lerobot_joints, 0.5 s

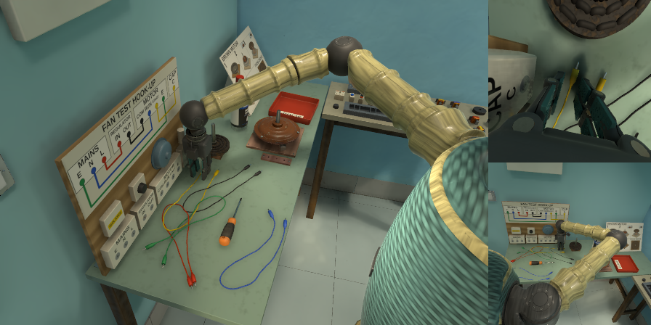R joints 97 44 68 95 -89 -75 132, 794 -245 20, 1 -6 -100, -99 -15 0, 28. Torso joints 528. Camera 234 492 835, 36 -67 -65, -87 -49 2
{"j1.pos": 97.1, "j2.pos": 43.9, "j3.pos": 68.5, "j4.pos": 95.0, "j5.pos": -88.9, "j6.pos": -75.4, "j7.pos": 131.6, "grip.pos": 25, "t1.pos": 528.2}

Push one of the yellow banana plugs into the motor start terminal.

{"j1.pos": 96.8, "j2.pos": 43.6, "j3.pos": 68.1, "j4.pos": 94.9, "j5.pos": -89.2, "j6.pos": -75.2, "j7.pos": 131.8, "grip.pos": 0, "t1.pos": 527.4}
